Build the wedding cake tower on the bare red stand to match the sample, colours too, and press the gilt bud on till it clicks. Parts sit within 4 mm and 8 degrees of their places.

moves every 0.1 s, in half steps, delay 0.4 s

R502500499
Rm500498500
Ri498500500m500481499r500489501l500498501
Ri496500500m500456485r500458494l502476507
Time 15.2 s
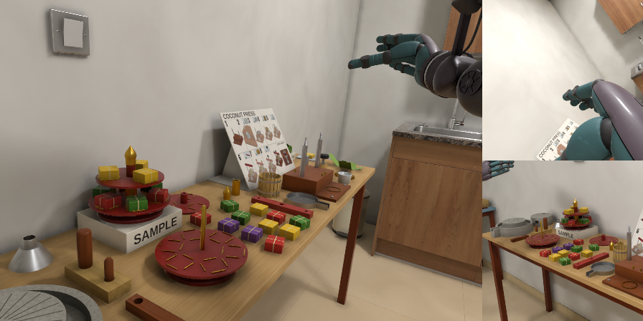C514 R557487407430505571563459565096t515488623i521606624m504606625r487607622l472604602e593424312

Ri495500500m502444462r502436467l506446496
Rm502457456r503448447l507438468
Ri498500500m502481468r502475456l504461454
Rl502488462
Rm500499494
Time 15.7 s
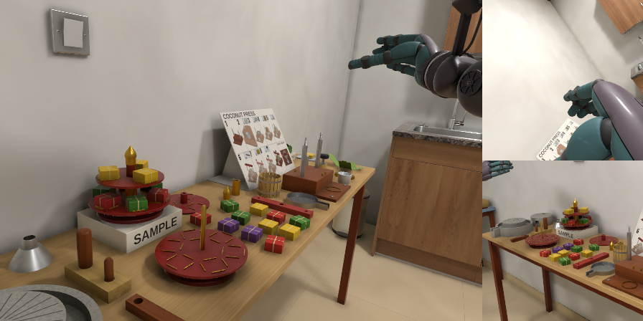C514 R558487407430505571563459565087t515488623i518605624m504574618r487579621l473590608e593424312

Rt500501500i499499500m500500495r500501495l501500494
R500512508496502499500t500511501i499489501
R497534520490502498500t500512501
R495562536483504496500t500515501i500485501
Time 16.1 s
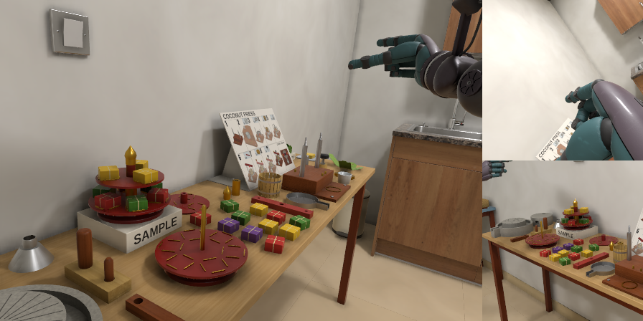C514 R558487407430505571563459565072t515488623i516605624m506543578r490539571l479539562e593424312

R494586548475506492500t500513500i500487500
R493604558469510490500t499513500i500488500
R492616564466510489500t500513500i501488500m500500499r500500498l500500499
R491622568464510489500t500505500i500497500m501500500r500500499l500501500
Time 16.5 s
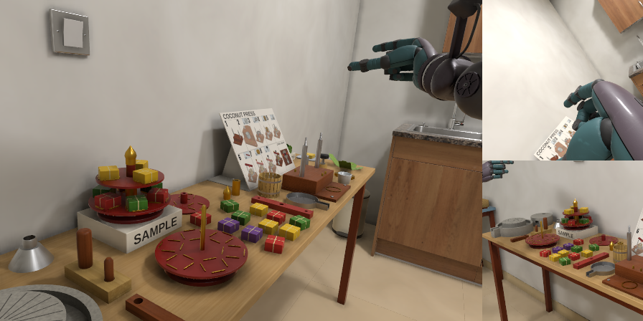C514 R557491410431508571564460566054t515500624i515593625m506544574r490540567l479539560e592425315

R490626570464510489500t501513499i501486499m500500499r500500498l500500499
R490626572462512488500t500498500i500502500m500500501r500500501l500500501
R490628572462512488500
R490628572462512488500r500500501
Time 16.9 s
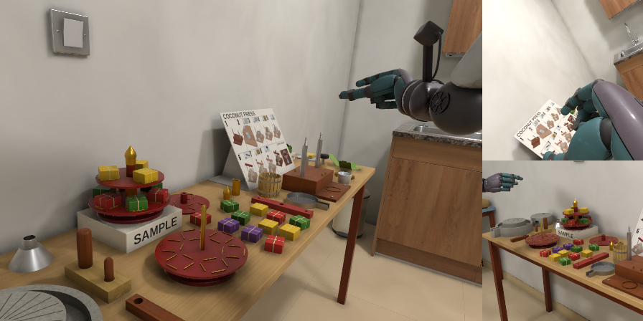C514 R556506418434522572565467569033t515514624i515579625m506544574r490540566l479539559e589428324

R490626570464510489500
R490626570464510489500
R490626572464510489500
R490626572462510488500
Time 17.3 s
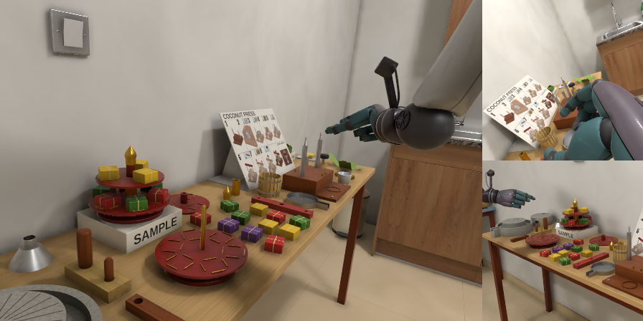C514 R554529431441542569568478571033t515514624i515580625m506544575r490540566l478539560e582437341

R490626572462510488500
R491620568464510489500
R490614564466510489500
R492598556471508491500
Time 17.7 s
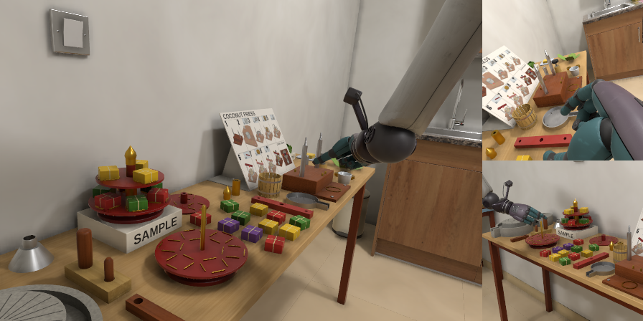C514 R553550442448558562570488570035t515513624i515580625m506544575r490540566l478539560e577447352

R493580546477506492500
R494556532485504494500
R497532518490504498500
hold
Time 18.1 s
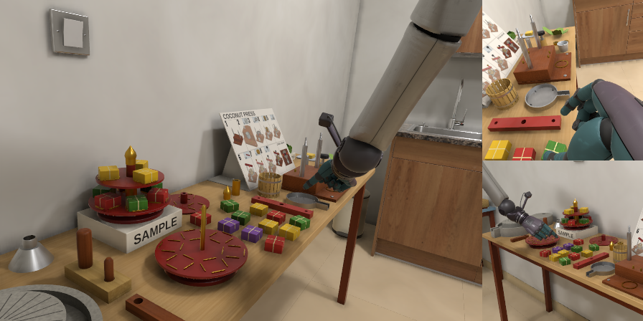C514 R552568452455572553573497568035t515513624i515580625m506544575r490540566l478539560e569459360

hold
hold
R500498498
hold
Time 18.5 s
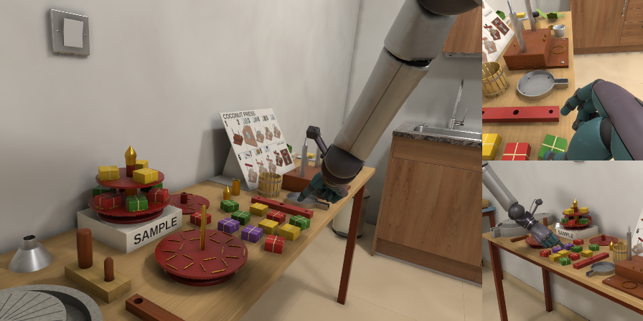C514 R551576456457576548575500567035t515513624i515580625m506544575r490540566l478539560e565465362

R498508501
R495526505
R491544510500498500500
R489556512
R491556512
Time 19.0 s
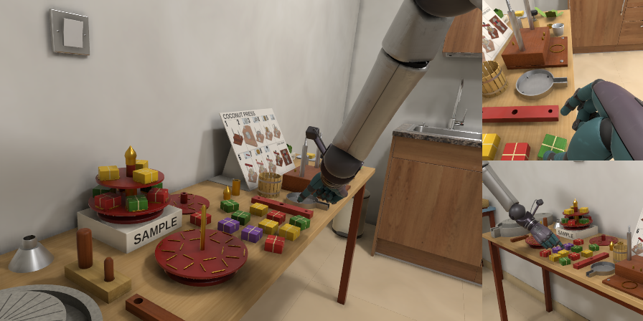C514 R551576456457576548575500566035t515513624i515580625m506544575r490540566l478539560e564466362

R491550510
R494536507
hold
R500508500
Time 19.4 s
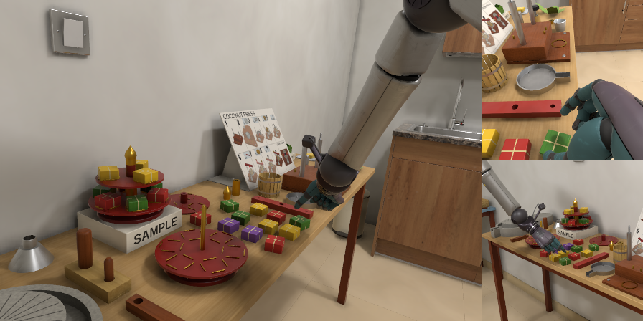C514 R549582458457577548575500567035t515513624i515580625m506544575r490540566l478539560e563470365

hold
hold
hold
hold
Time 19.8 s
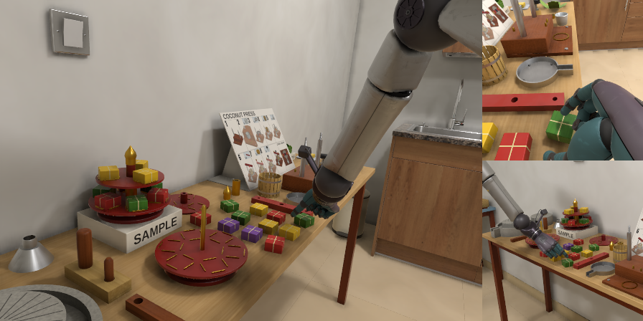C514 R548588459457577548574500567035t515513624i515580625m506544575r490540566l478539560e562476367

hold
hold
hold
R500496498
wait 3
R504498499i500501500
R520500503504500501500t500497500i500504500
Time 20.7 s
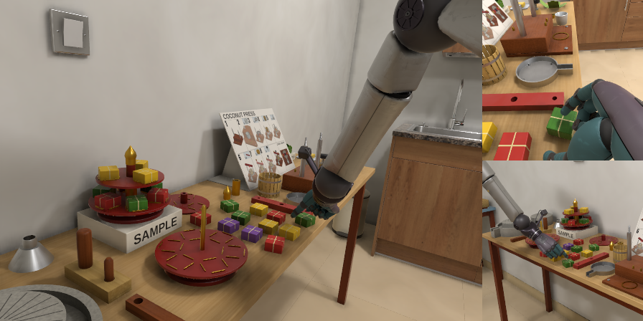C514 R548588459457577548574500567035t515513624i515580625m506544575r490540566l478539560e562477367

R537500507505498503500
R549502510507498506500t500497500
R549502510507498506500
R535508509
R516516508
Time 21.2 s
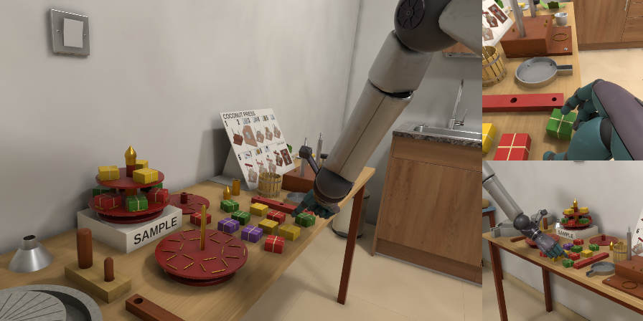C514 R550588460457576549574499567038t515511624i515583625m506544575r490540566l478539560e564477368

R502526509
R493532511
R491532510
R492528508
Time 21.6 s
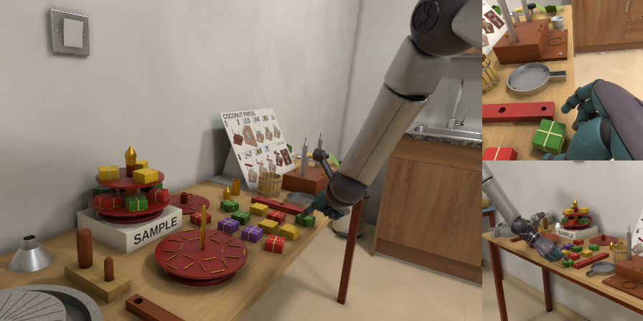C514 R556589461455573550574499567040t515509624i515584625m506544575r490540566l478539560e571478372

hold
R498508501
hold
hold
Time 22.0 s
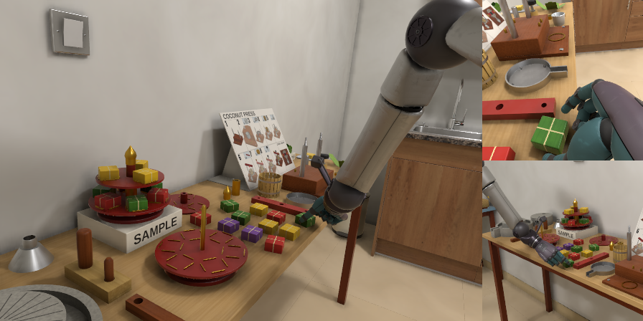C514 R555594463454573551574499567040t515509624i515584625m506544575r490540566l478539560e570482373

R500500498
hold
Rt500505500i500495500
hold
Rt500505500i500495500
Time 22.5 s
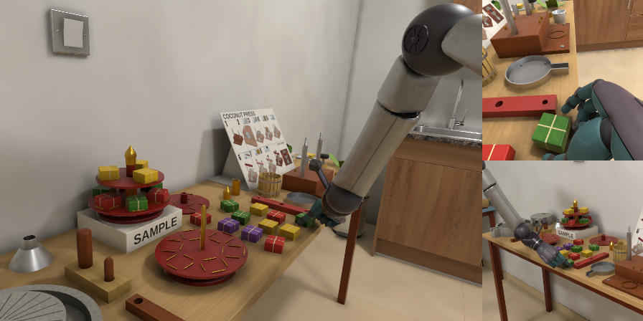C514 R555596464454573551574499567040t515509624i515584625m506544575r490540566l478539560e570484374

Rt500504500i500495500
Rt500503500i500495500
Rt500503500i500495500
Rt500504500i499495500
Rt500504500i499495500
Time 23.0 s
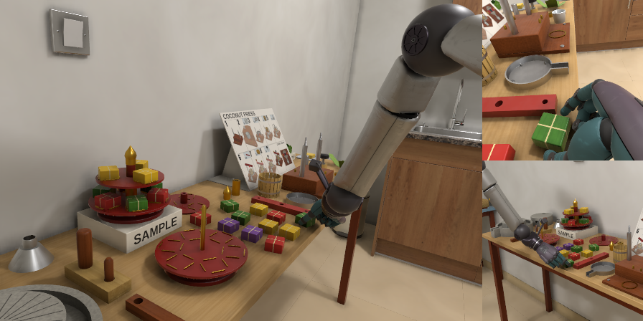C514 R555596464454573551574499567032t515515624i515578625m506544575r490540566l478539560e570484374

Rt500504500i500495500
Rt500502500i500497500m500500499
Rt500506499i501493499m500500498r500500498l501500498
Rt501511498i502489498m500500497r500500497
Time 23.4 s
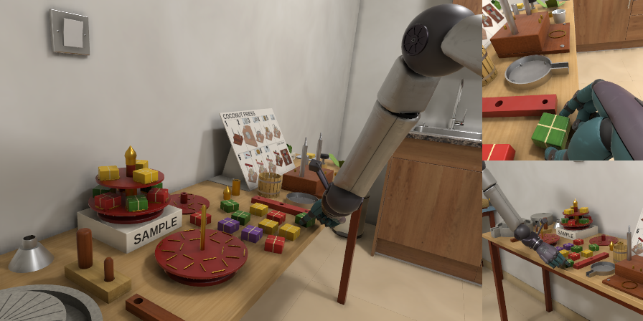C514 R555596464454573551574499567025t515518625i515573626m506544575r490540566l478539560e570484374

R500494498t501512498m500500497l501500497
R500478498t501513498i501487497m500500497r500500497l501500497
R497460495500498500500m500500497r500500497
R480448481500494500500m500500497r500500497l501500498
R456444462500490500500m500500497r500500497l500500498
